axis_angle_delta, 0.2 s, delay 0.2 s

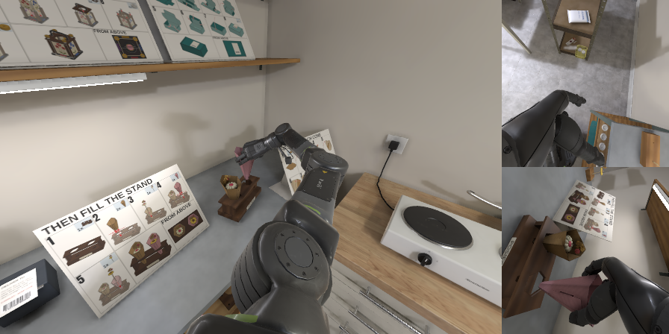R 210 -826 223, 52 -49 -70, 69 73 1, 69, tips 15 0 125, 23 82 125, 6 86 125, -10 41 61, -21 40 55. L 368 411 322, 50 -56 -66, -3 -77 64, 96, tips 15 12 123, 23 -104 125, 7 -106 126, -10 -41 66, -21 -39 60. Base. Head -76 31. Camera 10 -88 652, 20 -83 -52, -97 -24 0

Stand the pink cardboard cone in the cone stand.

right position: 0.0 0.3 -5.5; rotation: 0.12 -0.70 -0.70 1.3; gripper: 5.4; thumb: 0.0 0.4 0.1; index: 0.0 -0.2 0.0; middle: 0.0 -0.3 0.0; ring: 0.0 0.0 0.0; little: 0.0 0.0 0.0
left position: 0.0 0.0 0.0; rotation: -0.70 0.71 0.01 0.1; thumb: 0.0 0.0 0.0; index: 0.1 -0.1 0.0; middle: 0.0 0.0 0.0; ring: 0.0 0.0 -0.1; little: 0.0 0.0 0.0
base: 0.0 0.0 0.0
